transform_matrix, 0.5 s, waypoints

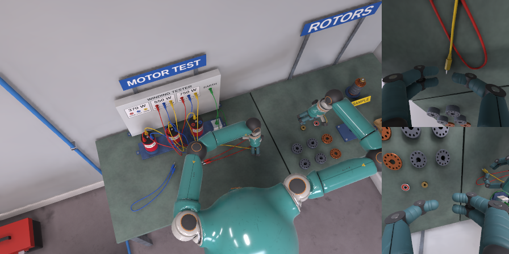R 393 -466 192, 9 20 -98, 0 98 20, 23, tips 0 -20 129, 12 19 131, -12 19 130. L 382 -229 32, -18 -15 -97, 89 -45 -10, 22, tips 0 20 129, 12 -19 130, -12 -19 130. Base. Camera -91 204 1548, 42 -8 -90, -30 -95 -5
right matrix: -0.996 0.004 0.094 0.393 0.022 0.980 0.197 -0.466 -0.091 0.198 -0.976 0.192; gripper: 0.023; thumb: 0.000 -0.020 0.129; index: 0.012 0.019 0.131; middle: -0.012 0.019 0.130
left matrix: 0.427 0.885 -0.182 0.382 0.879 -0.454 -0.146 -0.229 -0.212 -0.098 -0.972 0.032; gripper: 0.022; thumb: 0.000 0.020 0.129; index: 0.012 -0.019 0.130; middle: -0.012 -0.019 0.130
base: 0.000 0.000 0.000

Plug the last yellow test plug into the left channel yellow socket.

right matrix: -0.996 0.004 0.094 0.393 0.022 0.980 0.197 -0.466 -0.092 0.198 -0.976 0.192; thumb: 0.000 -0.021 0.129
left matrix: 0.522 0.830 -0.194 0.387 0.824 -0.550 -0.136 -0.213 -0.219 -0.089 -0.972 0.017
